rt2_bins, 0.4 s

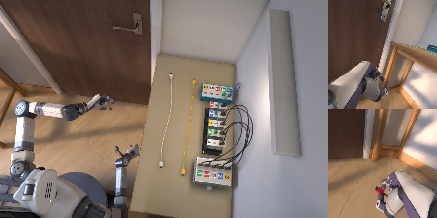R 555 -106 125, 30 29 -91, 88 -45 15, 4, tips 18 32 108, 19 57 109, 7 45 62, -10 42 56, -22 42 51. L 597 21 694, 34 -74 -58, -94 -27 -21, 10, tips 15 -29 124, 15 -64 125, 7 -44 74, -10 -40 66, -21 -39 60. Base. Camera 205 -489 2000, 37 17 -91, 49 -87 4

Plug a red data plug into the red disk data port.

0 133 131 183 171 102 108 255 128 128 128 128 128 128 128 128 128 128 128 128 128 128 128 128 128 128 128 128 128 227 128 128 128 128 128 128 128 128 128 128 128 128 128 128 128 128 128 128
